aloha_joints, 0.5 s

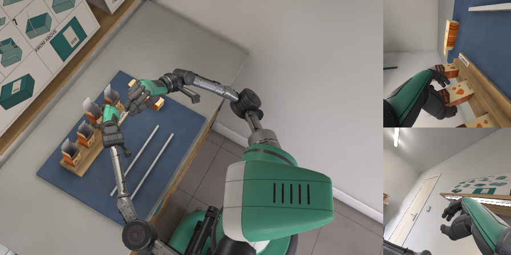R joints 64 56 -28 106 128 -35 -30, 533 -113 1250, 32 83 -45, 32 35 88, 14, tips 15 32 124, 24 61 125, 6 61 125, -10 40 66, -22 39 60. L joints 87 -2 -73 51 69 -38 -61, 695 -170 965, 74 -6 -67, 8 100 0, 56, tips 15 -11 124, 23 -82 125, 6 -82 125, -10 -41 66, -21 -39 60. Torso joints 221. Base. Camera 273 420 2336, 6 -47 -88, -90 -41 16
[1.515, -0.043, -1.274, 0.887, 1.208, -0.663, -1.058, 0.58, 0.015, -0.011, 0.124, 0.023, -0.082, 0.125, 0.006, -0.082, 0.125, -0.010, -0.041, 0.066, -0.021, -0.039, 0.060, 1.122, 0.973, -0.490, 1.851, 2.243, -0.608, -0.530, 0.14, 0.015, 0.032, 0.124, 0.024, 0.061, 0.125, 0.006, 0.061, 0.125, -0.010, 0.040, 0.066, -0.022, 0.039, 0.060, 0.221, 0.000, 0.000, 0.000]

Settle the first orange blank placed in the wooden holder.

[1.531, -0.063, -1.312, 0.826, 1.277, -0.628, -1.104, 0.59, 0.015, -0.011, 0.124, 0.023, -0.082, 0.125, 0.006, -0.082, 0.125, -0.010, -0.041, 0.066, -0.021, -0.039, 0.060, 1.121, 0.973, -0.489, 1.851, 2.243, -0.609, -0.531, 0.15, 0.015, 0.033, 0.125, 0.024, 0.061, 0.125, 0.006, 0.061, 0.126, -0.010, 0.040, 0.066, -0.021, 0.039, 0.060, 0.221, 0.000, 0.000, 0.000]
